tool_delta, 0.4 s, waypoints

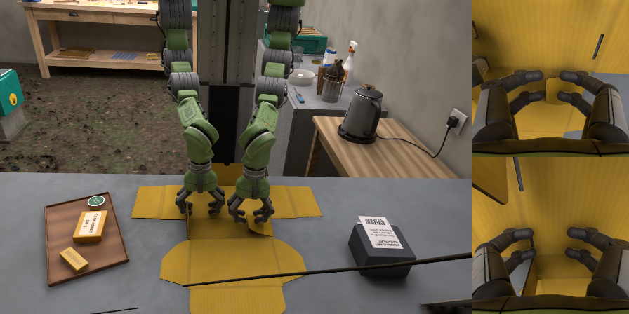R -63 673 743, 1 100 -6, 100 0 8, 46, tips 19 -31 130, 18 31 130, -18 31 130, -18 -31 131. L 81 660 703, 0 99 -10, 100 1 9, 21, tips 19 20 131, 18 -18 130, -18 -18 131, -18 19 131. Base. Camera 674, 3 54 84, 100 -6 0

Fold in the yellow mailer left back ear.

R505500522500500500529t500489506i500518507m500500500r500500500 L497494509501500500496t499496498i500499501m500500500r500499500 B500500500
